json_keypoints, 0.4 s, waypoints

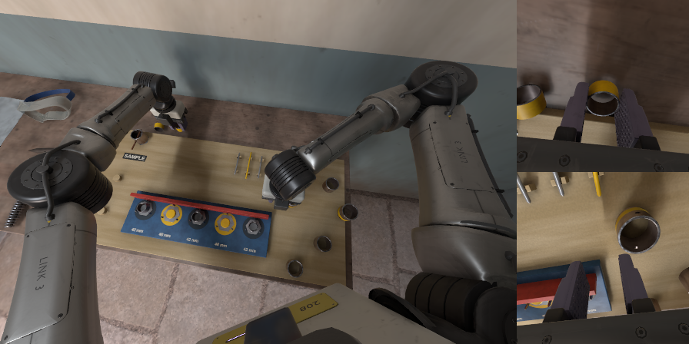R 303 -113 97, -1 0 -100, -47 -88 1, 35. L 695 131 29, 0 1 -100, -47 -88 -1, 31. Base. Head -19 69. Camera 213 -18 587, 34 -12 -93, -33 -95 0
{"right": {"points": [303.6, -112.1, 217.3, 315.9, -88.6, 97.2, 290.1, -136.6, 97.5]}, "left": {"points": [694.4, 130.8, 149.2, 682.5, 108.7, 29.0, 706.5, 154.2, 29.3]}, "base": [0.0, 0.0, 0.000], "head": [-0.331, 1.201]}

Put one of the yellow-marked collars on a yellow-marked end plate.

{"right": {"points": [303.8, -111.9, 217.4, 316.2, -88.3, 97.2, 290.3, -136.3, 97.6]}, "left": {"points": [660.2, 125.4, 207.0, 655.7, 117.0, 87.0, 665.0, 134.7, 87.1]}, "base": [-0.1, -0.1, 0.000]}
